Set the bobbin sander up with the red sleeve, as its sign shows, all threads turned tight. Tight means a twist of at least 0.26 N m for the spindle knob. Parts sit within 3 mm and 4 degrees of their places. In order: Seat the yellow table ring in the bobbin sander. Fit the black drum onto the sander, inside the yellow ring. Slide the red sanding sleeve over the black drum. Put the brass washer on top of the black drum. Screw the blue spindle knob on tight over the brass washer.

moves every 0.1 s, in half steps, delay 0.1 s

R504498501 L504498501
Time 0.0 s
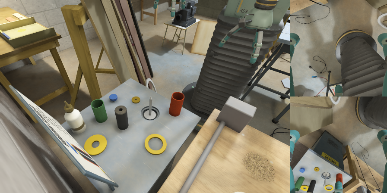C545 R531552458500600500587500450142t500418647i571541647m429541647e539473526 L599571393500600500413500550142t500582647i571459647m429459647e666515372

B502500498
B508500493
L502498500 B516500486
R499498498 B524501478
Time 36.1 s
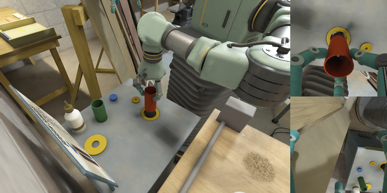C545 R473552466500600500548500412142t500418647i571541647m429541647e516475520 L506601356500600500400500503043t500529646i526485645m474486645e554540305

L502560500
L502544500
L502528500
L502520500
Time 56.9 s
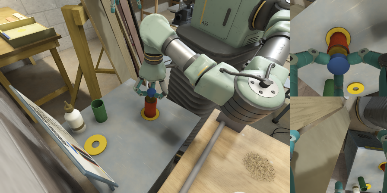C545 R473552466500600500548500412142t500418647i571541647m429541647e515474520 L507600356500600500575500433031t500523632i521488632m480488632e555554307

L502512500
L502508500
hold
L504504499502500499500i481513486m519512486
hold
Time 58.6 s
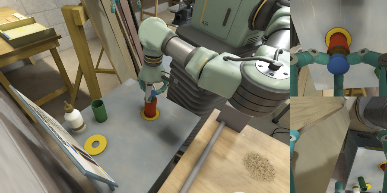C545 R473552466500600500548500412142t500418647i571541647m429541647e515474520 L506601356500600499456499410031t500523632i520488632m480488632e555543305

L504502499500648498500
L504502499500648500500
L504502499500648500500
L505502497500648500500
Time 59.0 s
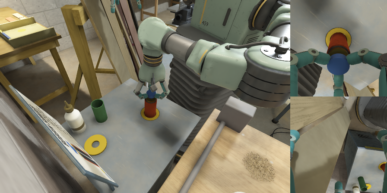C545 R473552466500600500548500412142t500418647i571541647m429541647e515474520 L506601356500600499405499468031t500523632i520488632m480488632e554537305

L505502497500646498500
L505502497500646498500
L505502497500646498500
L504502499500648500500
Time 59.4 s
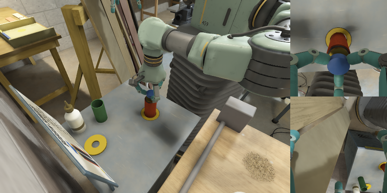C545 R473552466500600500548500412142t500418647i571541647m429541647e515474520 L506601356500600500410500543031t500523632i520488632m480489632e554531306

L504502499500648500500
L504502499500648500500e497478505
L502502499500648500500
L502502499500648500500
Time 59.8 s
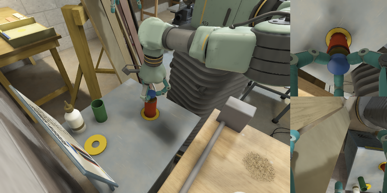C545 R473552466500600500548500412142t500418647i571541647m429541647e515474520 L506601356500600500467500594031t500523632i521488632m480489632e554527306

L502502499500648500500
L502502499500648500500
L502502499498648500500
L502502499498648500500
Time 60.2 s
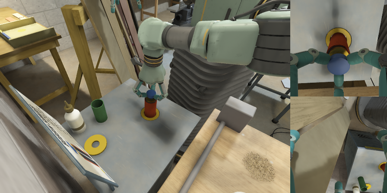C545 R473552466500600500548500412142t500418647i571541647m429541647e515474520 L506601356500600500543500590031t500523632i520488632m480489632e553522307

L502502499500648500500
L502502499500648500500t500486492i482514486
L502502499500646500500
L504502499500646500500
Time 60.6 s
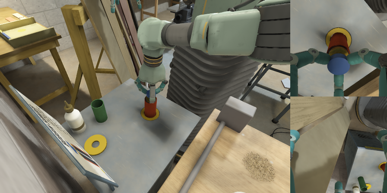C545 R473552466500600500548500412142t500418647i571541647m429541647e515474520 L506601356500600500594500534031t500524632i521488632m480489632e553518309

L504500499500640500500
L504498499500604500500
L504494499500562500500
hold
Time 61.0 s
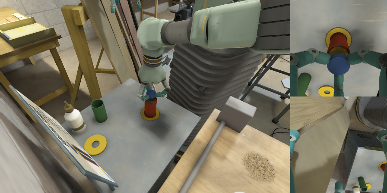C545 R473552466500600500548500412142t500418647i571541647m429541647e515474520 L506601356500600500596500473031t500523632i521489632m480489632e553516310

hold
hold
hold
L504498499
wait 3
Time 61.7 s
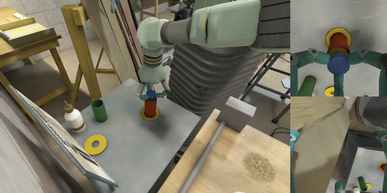C545 R473552466500600500548500412142t500418647i571541647m429541647e515474520 L506601356500600500595500470031t500524632i521488632m480489632e552516310

Lt500487493i484512488m516510489
Lt500495497i492505496m507505496
Lt500501500i500500501m500500501
Lt500502500i501499500m499499500
Lt500503500i502499500m498499500
Lt500504500i503499499m497498499
L502498500t500505500i505497500m494497500
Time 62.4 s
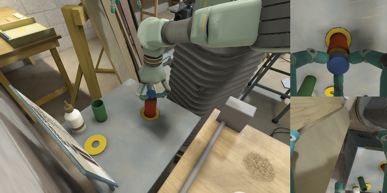C545 R473552466500600500548500412142t500418647i571541647m429541647e515474520 L506601356500600500595500470037t500527632i523487632m477487632e553516310

Lt500504500i505497500
Li503498500
hold
hold
hold
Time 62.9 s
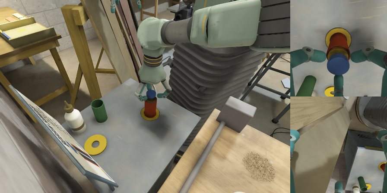C545 R473552466500600500548500412142t500418647i571541647m429541647e515474520 L506601356500600500595500470047t500531632i528484632m472484632e552516310

L502498499500498500500
L502496499500464500500
L504496499500418502500
L504496499500376502500
L504496499500356502500
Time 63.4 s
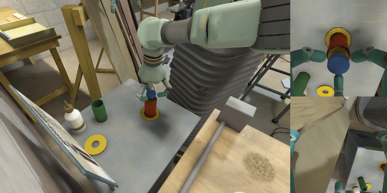C545 R473552466500600500548500412142t500418647i571541647m429541647e515474520 L506601356500600500600500501047t500531632i528484632m472484632e553517310

L502498499500348500500
L502498499500346500500
L502498499500344500500
L502498500500344500500
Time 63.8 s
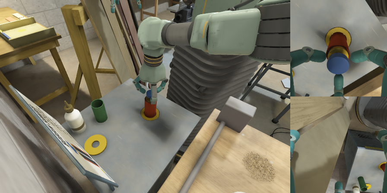C545 R473552466500600500548500412142t500418647i571541647m429541647e515474520 L506601356500600500568500574047t500531632i528484632m472484632e553520308

L502498500500344500500
L502498500500344502500
L502498499500344502500
L504498499500344500500
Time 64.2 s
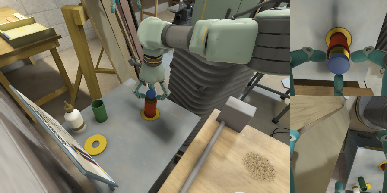C545 R473552466500600500548500412142t500418647i571541647m429541647e515474520 L506601356500600500491500600047t500531632i528484632m472484632e554524307

L502498499500344500500
L502498500500344500500
L502498500500344500500
L502498500500344500500
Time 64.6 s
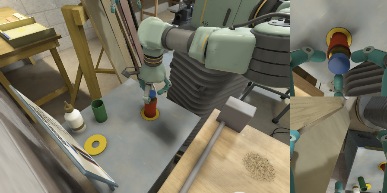C545 R473552466500600500548500412142t500418647i571541647m429541647e515474520 L506601356500600500420500560047t500531632i528484632m472484632e554529306

L502498499500344500500
L502498499500344500500
L502498500500344500500
L504498501500344500500
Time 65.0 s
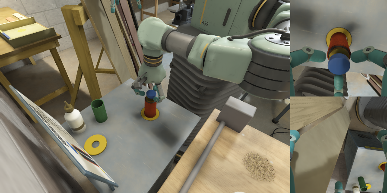C545 R473552466500600500548500412142t500418647i571541647m429541647e515474520 L506601356500600500402500481047t500531632i528484632m472484632e554535305

L504500501498344500500
L502500499498344500500
L502500499500344500500e501552502
L502498500500344500500
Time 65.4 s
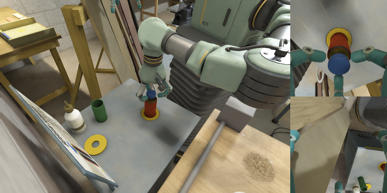C545 R473552466500600500548500412142t500418647i571541647m429541647e515474520 L506601356500600500448500414047t500531632i528484632m472484632e555541305

L502498500500344500500
L502498500500344500500t500499500i498501500m502501500
L502498499500346500500t500491500i491505500m509505500
L502498499500348500500t500490500i490506500m510506500
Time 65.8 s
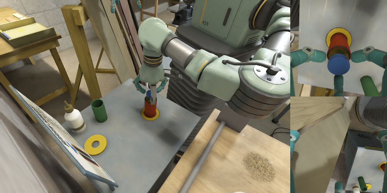C545 R473552466500600500548500412142t500418647i571541647m429541647e515473520 L506601356500600500529500404042t500528632i525486632m475486632e555549306

L504498499500382500500t500495500i494503500m506503500
L504498501500426500500t500500499i498501499m502501499
Lt500494496i490505493m510506493
Lt500488492i483510487m517511487
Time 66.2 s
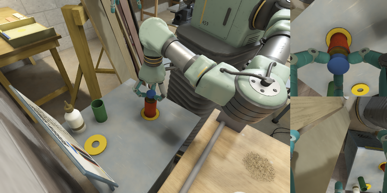C545 R473552466500600500548500412142t500418647i571541647m429541647e515473520 L506601356500600500572500431033t500524632i521488632m479488632e555553307

Lt500485492i480511485m520512485
hold
Li481510487
hold
L502496500500518500500
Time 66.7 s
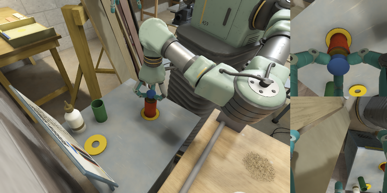C545 R473552466500600500548500412142t500418647i571541647m429541647e515473520 L506602356501600500573500432031t500523631i520488631m480488632e555553307

L502496500500560502500
L502496500500604502500
L502496500501636502500
L502496500502650500500
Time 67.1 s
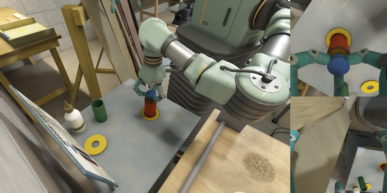C545 R473552466500600500548500412142t500418647i571541647m429541647e515473520 L506602356500600500539500408031t500523631i520488631m479488632e555549306

L502496500502654500500
L502496500500654500500
L502496500501654502500
L502496500502654500500
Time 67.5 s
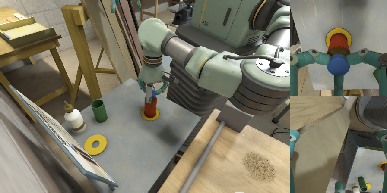C545 R473552466500600500548500412142t500418647i571541647m429541647e515473520 L506602356501600499459500409031t500523631i520488631m479488632e554542305

L504496501502656500500
L504496501500656500500
L504496501500656500500
L504496501500656500500
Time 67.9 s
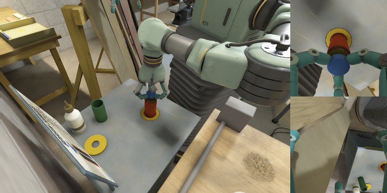C545 R473552466500600500548500412142t500418647i571541647m429541647e515473520 L506602356500600499405500469031t500523631i520488632m479488632e554535305

L504496501502654500500
L504496501502654499500
L504496501500654498500
L504496501500656500500
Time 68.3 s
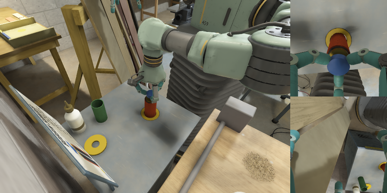C545 R473552466500600500548500412142t500418647i571541647m429541647e515473520 L506602356500600500413500549031t500523631i520488632m479488632e554529306

L504496499500656500500
L504496499500656500500
L504496499500654500500
L504496499500654500500
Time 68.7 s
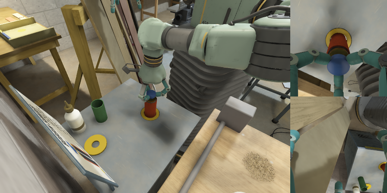C545 R473552466500600500548500412142t500418647i571541647m429541647e515473520 L506602356499600500478500598031t500523631i520488632m479488632e553524307

L504496499500654500500
L504496499498656500500
L504496499498656500500
L504496499498656500500
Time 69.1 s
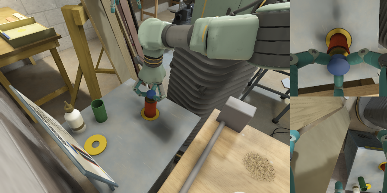C545 R473552466500600500548500412142t500418647i571541647m429541647e515473520 L506602356500600500557500582031t500523631i520488632m480488632e553520308

L502496499500656500500
L502496499500654500500t500492496i488508493m513508493
L502496499500654500500t500499499i498502499m503502499
L502496499500638502500t500501500i501500500m499500500
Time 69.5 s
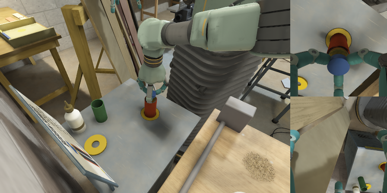C545 R473552466500600500548500412142t500418647i571541647m429541647e515473520 L506602356500600501599500514031t500524632i521488632m479488632e553516310

L502498499500598500500t500502500i502499500m498499500
L502498499500538500500t500503500i502498500m498498500
L502498499500464500500t500506501i505497500m496497500
L502498499500404500500t500505500m496497500
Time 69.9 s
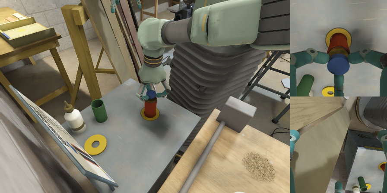C545 R473552466500600500548500412142t500418647i571541647m429541647e515473520 L506602356500600500598500479039t500528632i524486632m476486633e552515310

L502498500500366500500t500504500e502528490
L504498501500350500500
L502498500500346500500
L504498499500346500500
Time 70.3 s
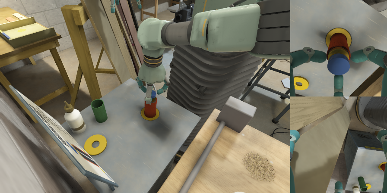C545 R473552466500600500548500412142t500418647i571541647m429541647e515474520 L506602356500600500586500550046t500531632i527484632m473484633e553519309

L502498499500344500500
L502498499500344500500
L502498499500344500500
L502496500500344500500
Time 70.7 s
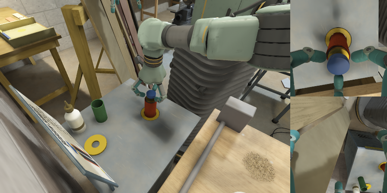C545 R473552466500600500548500412142t500418647i571541647m429541647e515474520 L506602356500600500521500598047t500532632i527484632m473484633e553523307

L502498500500344500500
L504498501498344500500
L502498499498346500500
L502498499500346500500
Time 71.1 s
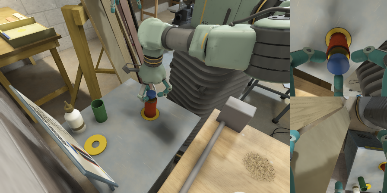C545 R473552466500600500548500412142t500418647i571541647m429541647e515474520 L506602356500600500442500581047t500532632i527484632m473484633e554527307

L502498499500344500500
L502498499500344500500
L504498501500344500500
L502498500500344500500
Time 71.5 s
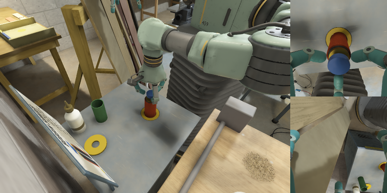C545 R473552466500600500548500412142t500418647i571541647m429541647e515474520 L506602356500600500401500512047t500532632i527484632m473484633e554532306

L502498500500344500500
L502498499500344500500
L502498499500344500500
L502498499498344500500
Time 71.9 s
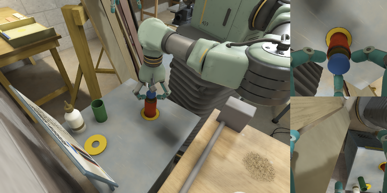C545 R473552466500600500548500412142t500418647i571541647m429541647e515474520 L506602356500600500425500434047t500532632i527484632m473484633e555538305

L502498500498346500500
L502498500500346500500e499550506
L502498500500346500500
L502498499500344500500t500494500i494504500m506503500
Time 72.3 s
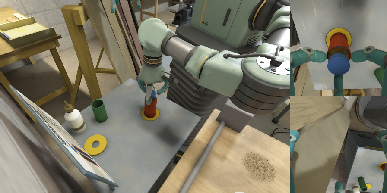C545 R473552466500600500548500412142t500418647i571541647m429541647e515474520 L506602356500600500498500400047t500532632i527484632m473484633e555545305

L504498499500344500500t500489500i490506500m510506500
L502498499500362500500
L504498501500404500500t500496501i498501500m505503500
Lt500498497i493503495m507504495
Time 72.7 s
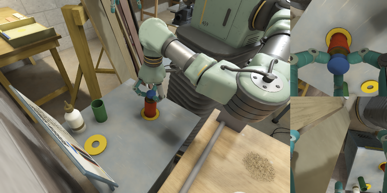C545 R473552466500600500548500412142t500418647i571541647m429541647e515474520 L506601356500600500567500425033t500524633i521488634m479487634e555552306

Lt500491494i485508489m514509489
Lt500486490i479512483m521513482
Li480511485m520512484
Li480511486m520511485
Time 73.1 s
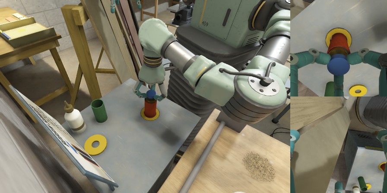C545 R473552466500600500548500412142t500418647i571541647m429541647e515474520 L506602356501600500573500431031t500523631i520488632m480488632e555553306

L502496500500518502500t500487492m520511486
L502496500500560502500
L502496500500604502500
L502496499502636500500
L502496499502648500500
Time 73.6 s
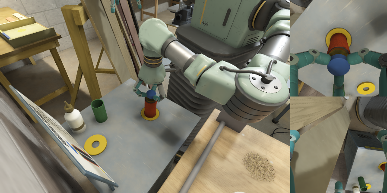C545 R473552466500600500548500412142t500418647i571541647m429541647e515474520 L506602356500600500547500412030t500523631i520489631m479489632e555549306

L502496499502652500500
L502496500500654500500
L502496500500656500500
L502496500500656500500
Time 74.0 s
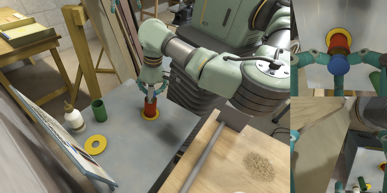C545 R473552466500600500548500412142t500418647i571541647m429541647e515474520 L506602356500600500469500405030t500523631i520489632m479489632e554542305

L504496501502654500500
L504496501502654500500
L504496501502654500500
L504496501500656500500
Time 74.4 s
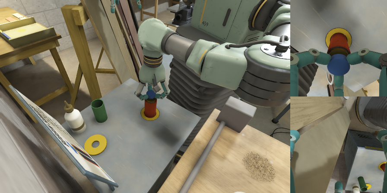C545 R473552466500600500548500412142t500418647i571541647m429541647e515474520 L506602356500600500409500459030t500524631i520489632m480489632e554535305

L504496501500656500500
L504496501500656500500
L504496501500656500500
L504496501500654500500
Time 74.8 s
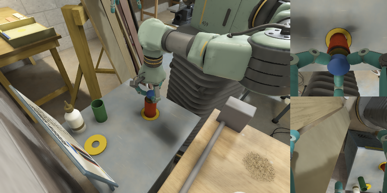C545 R473552466500600500548500412142t500418647i571541647m429541647e515474520 L506602356500600500408500540030t500524631i520489632m480489632e554529306

L504496501500654500500
L504496499500654500500
L504496499500656500500
L504496499500656500500
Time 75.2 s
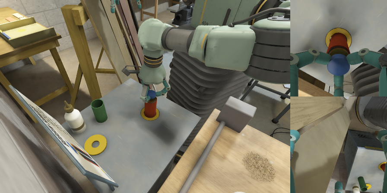C545 R473552466500600500548500412142t500418647i571541647m429541647e515474520 L506602356500600500467500595030t500524631i520489632m480489632e554524307

L504496499498656500500
L504496499498654500500
L504496499500654500500
L504496499500654500500
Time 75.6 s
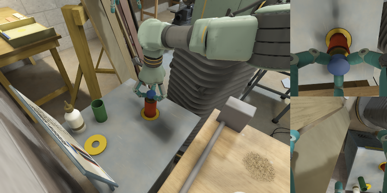C545 R473552466500600500548500412142t500418647i571541647m429541647e515474520 L506602356500600500548500588030t500523631i520489632m480488632e553520308

L502496499500656500500
L502496499500656502500t500492496i488507493m513507493
L502496499500656502500t500499499i497502499m503501499
L504496499500638502500t500501500i501500500m499500500
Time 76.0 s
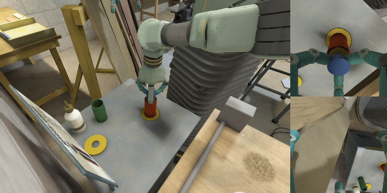C545 R473552466500600500548500412142t500418647i571541647m429541647e515474520 L506602356500600500597500524031t500524631i520489632m479488632e553516310

L504496499500598500500t500503500i502499500m498499500
L502498499500538500500t500503499i502499499m498498499
L502498499500464500500t500506500i505497499m496497499
L502498500500404500500i506497500m495497500
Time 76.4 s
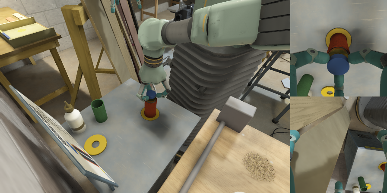C545 R473552466500600500548500412142t500418647i571541647m429541647e515474520 L506602356500600500597500475038t500527631i523487632m477487632e552515310

L502498500500366500500t500503501i504498500m496498500
L502498500500350500500t500501501i502499501
L502498499500346500500
L502498499500344500500
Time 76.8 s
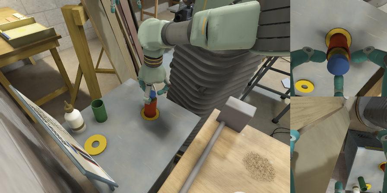C545 R473552466500600500548500412142t500418647i571541647m429541647e515474520 L506602356500600500591500541047t500531632i528484632m472484632e553518309

L504498499500344500500
L502498499500344500500
L502496500500344500500
L502498500500344500500
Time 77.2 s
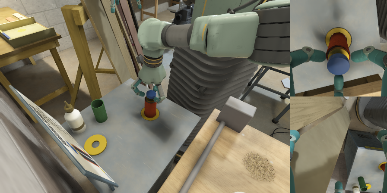C545 R473552466500600500548500412142t500418647i571541647m429541647e515474520 L506602356500600500531500595048t500531632i528484633m472484632e553522308

L502496500500344500500e500536494
L502498499500344500500
L502498499500344500500
L502498499500346500500
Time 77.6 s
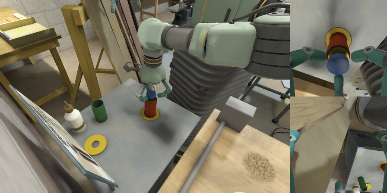C545 R473552466500600500548500412142t500418647i571541647m429541647e515473520 L506602356500600500450500587048t500531632i528484633m472484632e554527306

L502498499498346500500
L502498500498346500500
L504498501498344500500
L502498500500344502500
